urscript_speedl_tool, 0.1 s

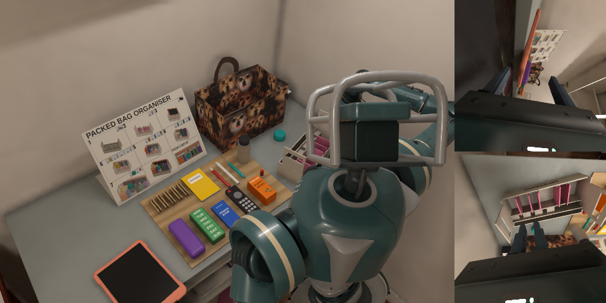R 406 887 1033, -21 96 16, -61 0 -79, 16. L -243 1074 305, -11 5 99, -5 -100 4, 80. Base. Camera 1102, 0 72 70, 100 -1 0

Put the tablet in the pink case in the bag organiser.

speedl(in_tool([0.000, 0.000, 0.000, 0.00, 0.00, 0.00]), a=5) # right
rq_move(218) # right
speedl(in_tool([-0.003, 0.006, 0.122, 0.00, 0.00, 0.00]), a=5) # left
rq_move(85) # left
set_base([0.000, 0.000, 0.00])
